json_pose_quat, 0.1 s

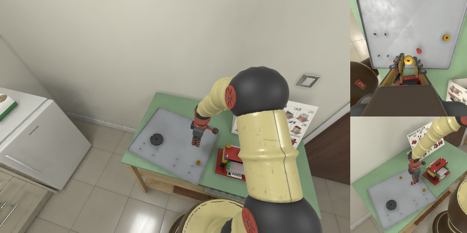R 515 29 135, 0 1 -100, 89 -45 0, 25. Base. Camera 53 187 974, 61 -4 -79, -6 -100 0
{"arm": {"position": [0.515, 0.029, 0.135], "rotation": [0.002, -0.852, -0.524, -0.003], "gripper": 0.025}, "base": [0.000, 0.000, 0.000]}

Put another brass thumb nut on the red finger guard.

{"arm": {"position": [0.503, 0.012, 0.144], "rotation": [0.001, -0.803, -0.596, 0.004], "gripper": 0.001}}
